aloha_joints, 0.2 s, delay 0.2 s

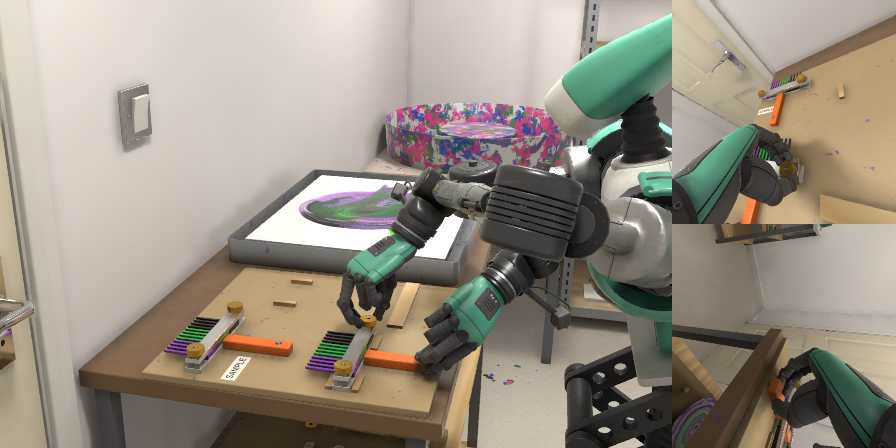R joints 97 -9 -93 106 25 -74 17, 382 269 32, 76 0 -65, 0 100 0, 13, tips 15 31 124, 24 65 126, 6 54 123, -10 43 56, -22 42 51. L joints 140 52 -120 129 70 -87 109, 487 192 51, 0 0 -100, -82 -57 0, 20, tips 19 -30 124, 25 -63 124, 5 -66 125, -10 -43 56, -22 -42 51. Torso joints 152. Base. Camera 243 1273 577, 25 -91 -32, -96 -26 0
[2.447, 0.903, -2.101, 2.250, 1.230, -1.523, 1.911, 0.21, 0.019, -0.030, 0.124, 0.025, -0.063, 0.124, 0.005, -0.066, 0.125, -0.010, -0.043, 0.056, -0.022, -0.042, 0.051, 1.688, -0.165, -1.619, 1.855, 0.439, -1.294, 0.292, 0.14, 0.015, 0.031, 0.124, 0.024, 0.065, 0.126, 0.006, 0.054, 0.123, -0.010, 0.043, 0.056, -0.022, 0.042, 0.051, 0.152, 0.000, 0.000, 0.000]

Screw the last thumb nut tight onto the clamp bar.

[2.448, 0.906, -2.101, 2.251, 1.231, -1.523, 1.909, 0.36, 0.015, -0.021, 0.124, 0.024, -0.072, 0.125, 0.006, -0.071, 0.125, -0.010, -0.041, 0.063, -0.021, -0.039, 0.057, 1.688, -0.165, -1.620, 1.853, 0.440, -1.292, 0.290, 0.00, 0.017, 0.043, 0.121, 0.022, 0.053, 0.123, 0.006, 0.055, 0.124, -0.010, 0.043, 0.056, -0.022, 0.042, 0.051, 0.152, 0.000, 0.000, 0.000]
